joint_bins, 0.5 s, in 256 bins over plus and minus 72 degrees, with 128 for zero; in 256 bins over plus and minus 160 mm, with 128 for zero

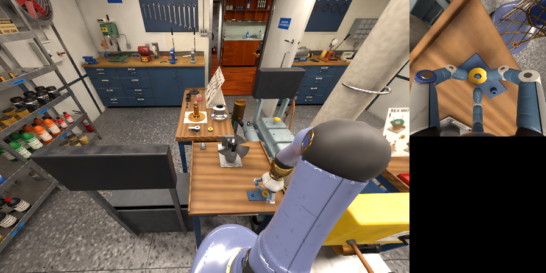R joints 30 16 2 131 -1 34 -139, 355 -157 24, -1 1 -100, -37 93 1, 37, tips 0 -28 132, 22 13 132, -23 13 132. Torso joints 530. Base. Camera 25 149 682, 75 -2 -66, -3 -100 0

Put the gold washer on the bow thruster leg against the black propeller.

128 130 128 128 128 125 128 81 128 121 131 137 133 132 119 134 131 128 128 128 128
